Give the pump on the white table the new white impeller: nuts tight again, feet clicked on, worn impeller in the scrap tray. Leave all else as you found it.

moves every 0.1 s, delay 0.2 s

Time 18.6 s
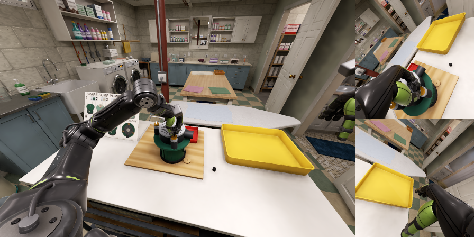C533 R618552326500600500550500587096t515488623i521606624m504606625r487607622l472604602e621528233 L496578350500600500437500423008t515466624i523444625m506441625r490460560l479461554e416570328

L500494499r499499498l500499499
L500490499
L499489499
L499490499
L500493499r500499499l500499499
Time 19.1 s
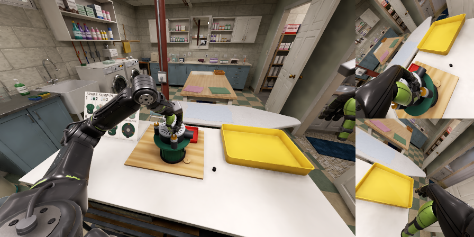C533 R618552326500600500550500587096t515488623i521606624m504606625r487607622l472604602e621528233 L496575350500600500437500423008t515466624i523444625m506441625r490458557l479459552e417569329

L500497498
hold
hold
L505497497t501485495i499507497
L513497495500501500500t501487496i499506498
